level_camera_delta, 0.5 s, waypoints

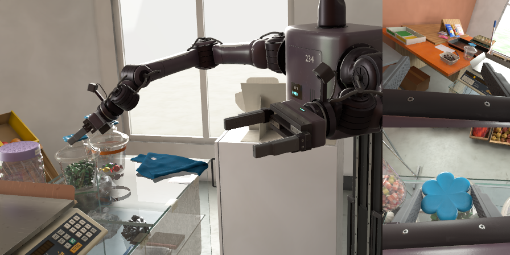R -383 467 1677, -80 59 14, 17 0 99, 73. L 74 262 890, -95 7 -31, -32 -13 94, 110. Base. Camera 638, -2 26 96, 100 6 0

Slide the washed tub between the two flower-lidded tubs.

R500505495500500500521 L500500500500500500500 B500500500
